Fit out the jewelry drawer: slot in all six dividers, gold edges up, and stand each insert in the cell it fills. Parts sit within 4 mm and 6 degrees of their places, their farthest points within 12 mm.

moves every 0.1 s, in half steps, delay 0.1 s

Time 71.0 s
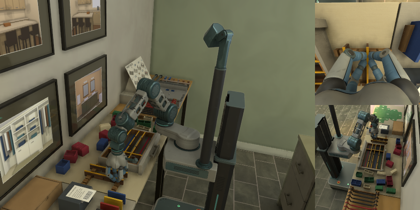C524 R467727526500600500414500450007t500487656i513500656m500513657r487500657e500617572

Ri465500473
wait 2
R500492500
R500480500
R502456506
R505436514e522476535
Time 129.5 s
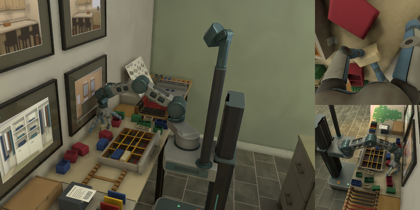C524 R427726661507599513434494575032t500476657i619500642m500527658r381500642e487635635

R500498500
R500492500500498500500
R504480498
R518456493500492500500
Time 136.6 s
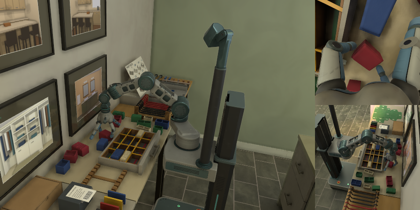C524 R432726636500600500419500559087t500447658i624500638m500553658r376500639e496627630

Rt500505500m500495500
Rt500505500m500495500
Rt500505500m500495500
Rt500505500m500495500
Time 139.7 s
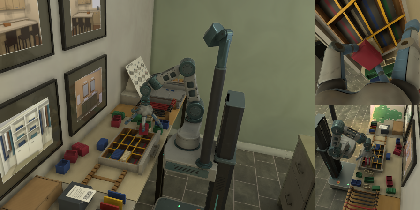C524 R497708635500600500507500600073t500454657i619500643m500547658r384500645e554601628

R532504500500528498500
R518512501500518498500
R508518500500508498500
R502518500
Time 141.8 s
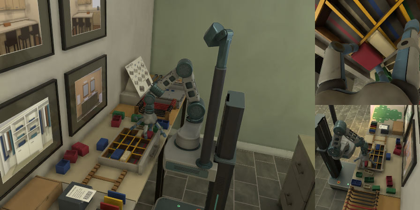C524 R503722635501600501526499597073t500454657i619500643m500546657r384500645e550603629

R500500498t500501500m500499500r501500500
Rt500499500m500501500r500500499
Rt500497500m500503500r499500499
R500494500t500496500m500503500
R500488500m500503500
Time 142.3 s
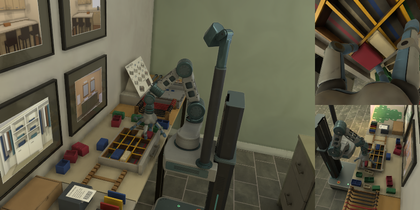C524 R503722635501600501526499597076t500453658i619500643m500548657r385500645e550603629

R500476500i502500498r497500498
R500466500i503500497r495500496
R500468500i504500496r494500495
R500480500r495500496
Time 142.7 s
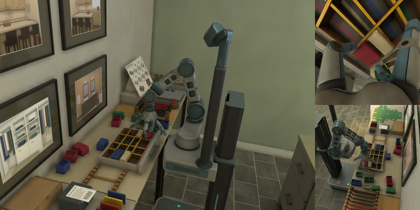C524 R503717635500600501526499597081t500450657i620500642m500550657r382500643e554601628

R500490500i502500498r496500497
hold
Ri501500499
hold
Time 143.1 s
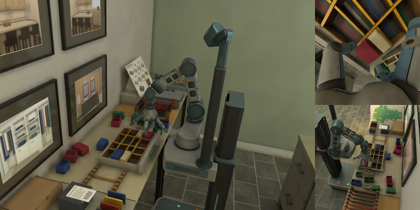C524 R503714635500600501526499597081t500450657i624500638m500550657r376500638e556601628

hold
Rt500513500i490500508m500493501r496500496
hold
Ri489500508m500493501
Ri489500508m500492500r497500496
Ri489500507m500493499
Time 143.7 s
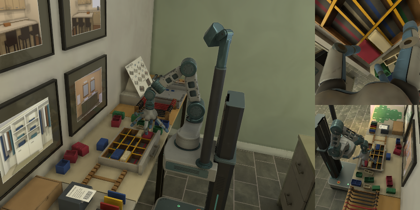C524 R503714635500600501526499597063t500462658i615500645m500544658r373500635e556601628

Ri489500507
Ri488500506
Ri488500506
Ri488500505m500499500
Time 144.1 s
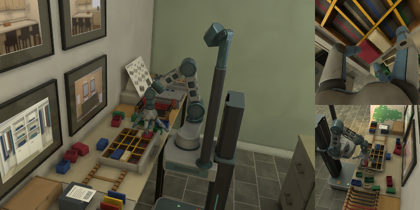C524 R503714635500600501526499597056t500463657i602500653m500538657r371500633e556601628

Ri488500505
Ri488500505
Ri487500504
Ri487500504
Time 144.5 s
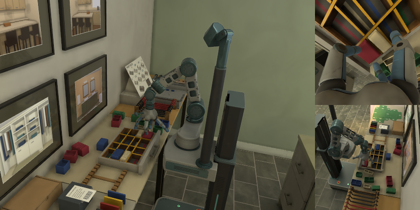C524 R503714635500600501526499597055t500463657i588500660m500537657r371500633e556601628

Ri481500504r501500501
Ri481500503
R498500504i481500502
R498500508i481500501r502500502
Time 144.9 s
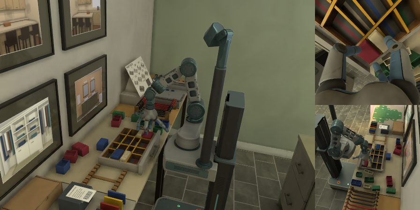C524 R503714635500600501526499597055t500463657i569500664m500537657r371500634e556601628

R497500512i481500500r502500502
R495500518i481500499
R492500528502502500500i482500498
R488500537i482500497
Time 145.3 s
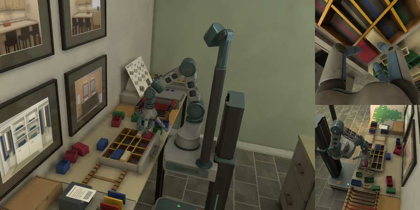C524 R502714638500600501526499597055t500463657i547500665m500537657r373500635e555601629

R484500547502500502500i482500496
R483500555502500504500i482500495e493512514
R481500565i483500494
R480500573502500504500i483500493
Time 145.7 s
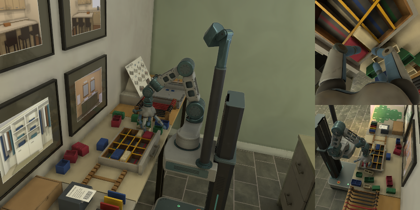C524 R499714647500600502526498596055t500463657i526500661m500537657r373500635e553603631

R476500581504500504500i484500492
R475500585i484500492
R473500590504502504500i485500491
R471500592i485500490
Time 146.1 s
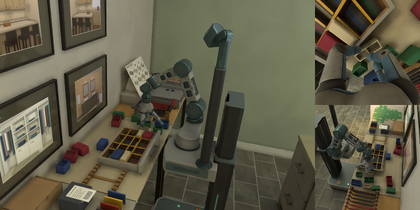C524 R494714664498600503526497596055t500463657i507500653m500537657r373500635e548605638

R473500592504500504500i486500489
R475500589504500504500i488500490
R476500583504500504500i491500491
R476500577504502504500i494500493
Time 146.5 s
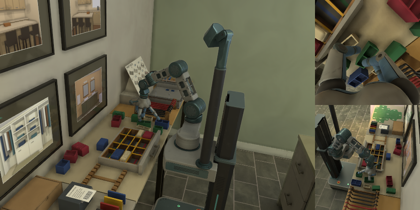C524 R489714683495600505527496596055t500463657i490500641m500537657r373500635e542610646

R478500567504500504500i496500494e484524531
R481500559i497500494e488526529
R487500551i498500495
R488500543502502502500i498500495
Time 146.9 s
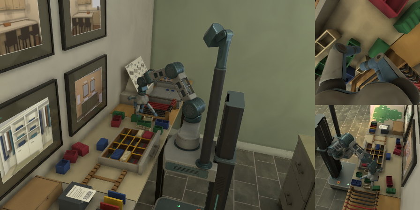C524 R484714698493600507527495596055t500463657i484500633m500537657r373500635e538615653

R490502531i498500495
R493506522502500502500i499500495
R495514514i499500496
R496522508
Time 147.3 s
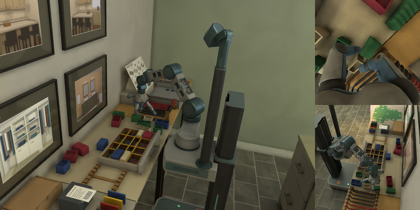C524 R482715705493599508528495596055t500463657i482500627m500537657r373500635e535618657

R498520504
R500514502
R500508500
hold
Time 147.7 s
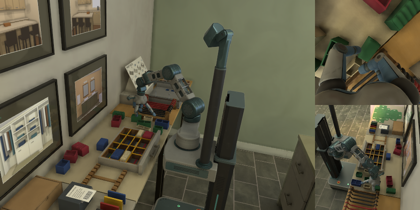C524 R481719706492599508527494596055t500463657i482500625m500537657r373500635e534620659

hold
hold
R500504500r499500499
R500510500
R500520500
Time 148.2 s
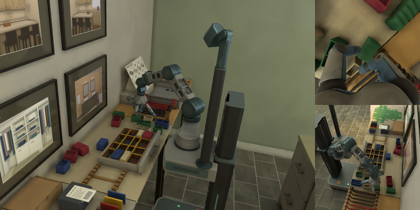C524 R481719706492599508528494596055t500463657i482500625m500537657r373500635e534620659

R500526500r499500499
R500524500
R500514500
R500506500
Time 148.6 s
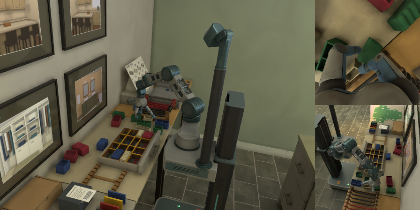C524 R481724706492599508528494596055t500463657i482500625m500537657r372500635e532622660

Rr499500499
hold
hold
Rt500504501m500498501r499500499
hold
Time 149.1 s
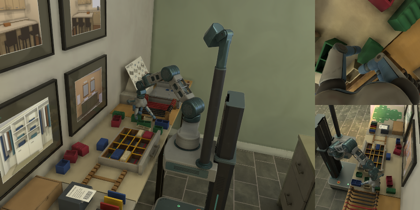C524 R481725706492599508528494596055t500463657i482500625m500537657r371500633e532622660

Rt500505500r499500499
Rt500506499m500497500r499500499
Rm500496500r499500499
hold
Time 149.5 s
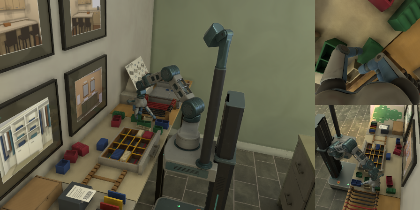C524 R481725706492599508528494596046t500470658i482500625m500534658r370500632e532622660

Rm500496500r499500499
Rm500496499
Rm500495499
Rt500502500m500495499
hold
Rt500503500m500494498
hold
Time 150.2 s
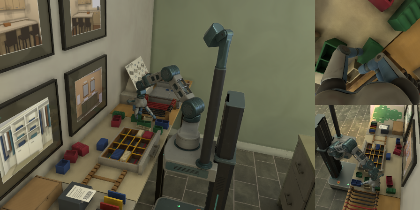C524 R481725706492599508528494596040t500471658i482500625m500530658r370500631e532622660

R500496500t500504499
R500490500t500504498
R500470500
R500444498500498500500
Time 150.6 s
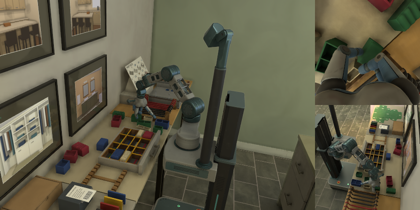C524 R481724706492599508528494596039t500471658i482500625m500530658r370500631e532622660

R500424496502492500500
R498418492500482500500
R495432484500472500500
R493456476500466500500
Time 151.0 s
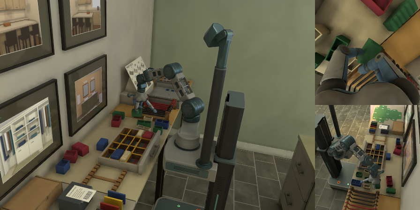C524 R481710705492599508522494597039t500471658i482500625m500530658r370500631e536616657

R490480462500462500500
R485492453500460500500e509494481
R483498443500460500500e507496480
R480500433498462500500
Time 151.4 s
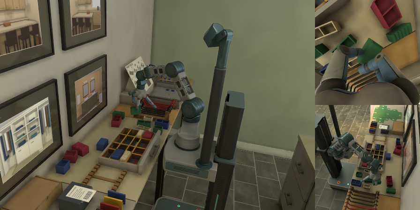C524 R479704698490599506495494600039t500472658i482500625m500530658r370500631e539613653

R478500421498462500500
R475500415500460500500
R475498411500460500500
R473498411498460500500
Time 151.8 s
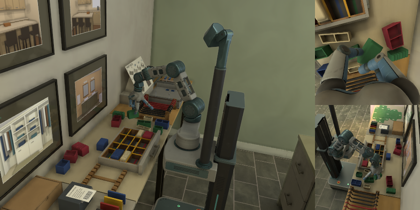C524 R475704682488599503467494594039t500472658i482500625m500530658r370500631e539610647

R475500413498462500500
R477500415500462500500
R480500425500460500500
R481500435498460500500
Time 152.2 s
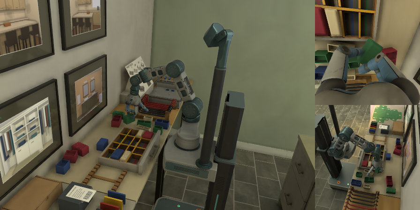C524 R470704664488599499442494581039t500472658i482500625m500530658r370500631e538608640

R483500447498462500500e493504488
R488500457500462500500e493508490
R490506468500462500500
R493516478500466500500
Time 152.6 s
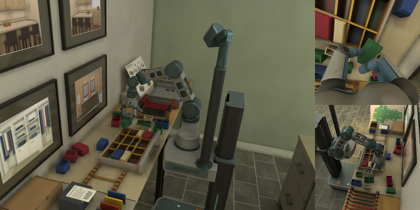C524 R466704652489599496421494561039t500472658i482500625m500530658r370500631e536608637

R495524486498476500500
R500526492498486500500
R500524498500494500500
R500516500
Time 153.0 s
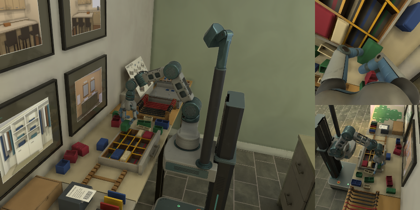C524 R465709648490599493411494545039t500472658i482500625m500530658r370500631e533610638

R500506500
hold
R500500500
hold
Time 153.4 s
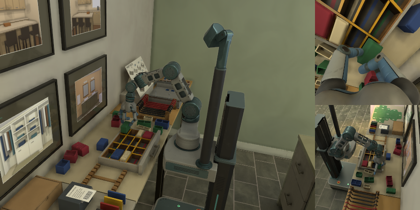C524 R465711648490599494411494545039t500472658i482500625m500530658r370500631e533611638

R500500500
hold
R500500500500498500500
hold
R500498500500500500500
hold
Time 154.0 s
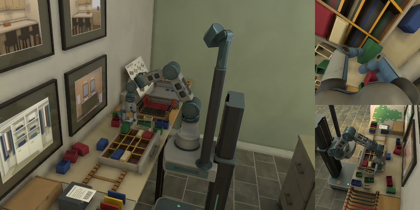C524 R465711648490599493410494544039t500472658i482500625m500530658r370500631e532611638

R502500500498500502500
R502502502494500504500
R502508502
R500518502496500502500
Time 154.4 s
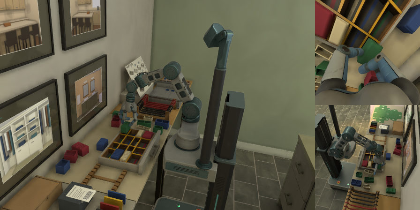C524 R465711649488599491411493544039t500472658i482500625m500530658r370500631e533611638

R498530500498498500500
R500536500
R500536500
R502534500
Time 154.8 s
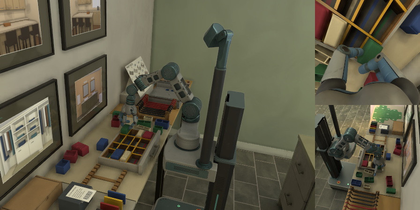C524 R465718649489599490410494544039t500472658i482500625m500530658r370500631e531613640

R500522500
R500512500
hold
Rt500501500m500498500
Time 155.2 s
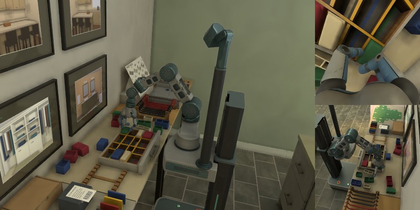C524 R465722649488599490410494544039t500472657i482500625m500530658r370500631e529614640

R500502500m500497499
Rm500496499
Rm500495498
Rm500494498
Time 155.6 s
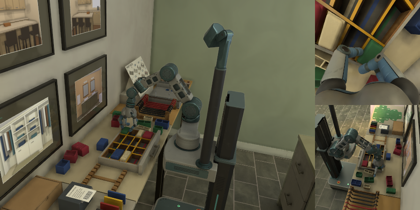C524 R465722649488599490410493544040t500471658i482500625m500529658r370500631e529614640

Rt500497499m500502500
hold
Rt500497499m500502500
Rt500495500m500503500
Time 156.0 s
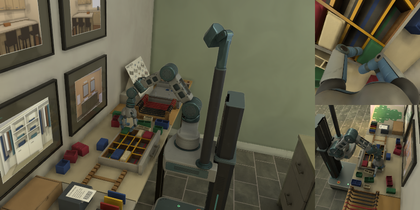C524 R465722649488599490410494544043t500468657i482500625m500530657r370500631e529614640

Rm500503500
Rt500498501m500504500
Rm500505501
Rm500506502
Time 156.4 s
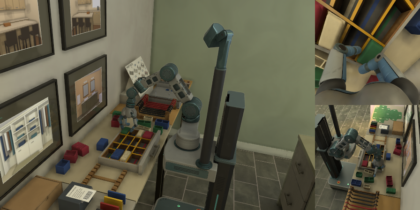C524 R465722649488599490410494544049t500464658i482500625m500532657r370500631e529614640

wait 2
Rm500502501
Rm500501501
Rm500500501
Rm500499500
R500496500m500499500
R500490500m500498499
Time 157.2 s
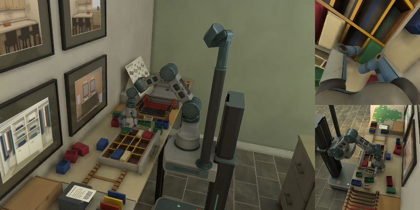C524 R465722649488599490410493544051t500464658i482500625m500534658r370500631e529614640

R500478500m500499499
R500472500m500500499
R500474500m500501500
R500482500t500501499m500502500
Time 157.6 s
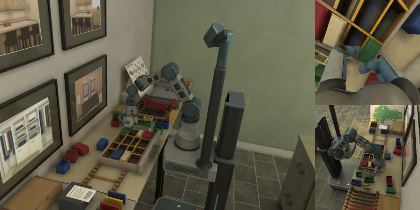C524 R465717649488599490410494544050t500464658i482500625m500533657r370500631e530613640

hold
R500498500
hold
hold
R498490502t500488500i558500538m500512500r506500507
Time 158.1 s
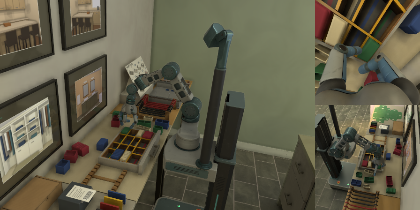C524 R465715649488599490410494544050t500465657i482500625m500535658r370500631e531612640

R498478504t500476500i632500522m500524500
R495462514t500477500i636500504m500523500
R491452526502500498500
R488462545502498498500
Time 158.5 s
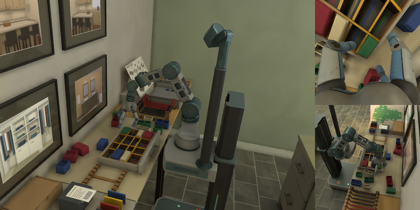C524 R465710651488599490410494544093t500443657i600500655m500555658r375500637e533611640

R487482561502496498500i512500490
R486496577504496496500i504500496e480526531
R487500585504496496500
R489500591504496496500i501500500
